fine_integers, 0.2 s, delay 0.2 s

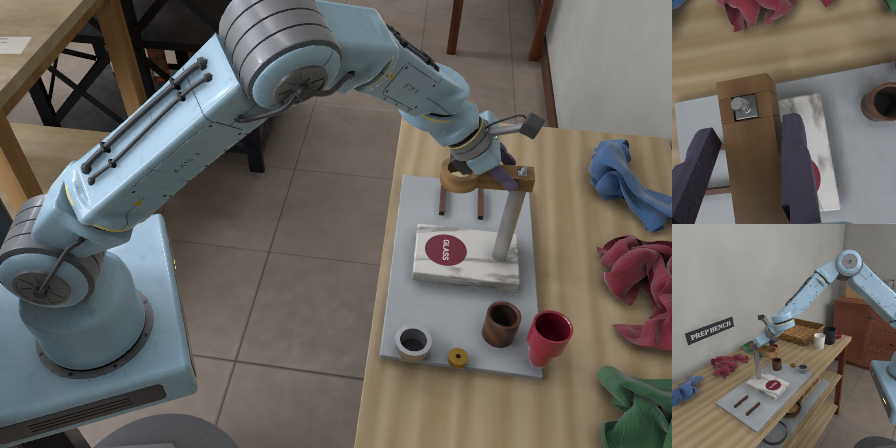R 710 -10 236, 61 -31 -73, -45 -89 1, 44. Base. Camera 243 -598 890, 21 65 -73, 95 -31 -1
71037,-988,23593,26969,-6360,10614,4432,0,0,0

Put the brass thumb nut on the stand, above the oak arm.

70887,-1802,27370,27073,-6469,10257,4432,-11,6,-1
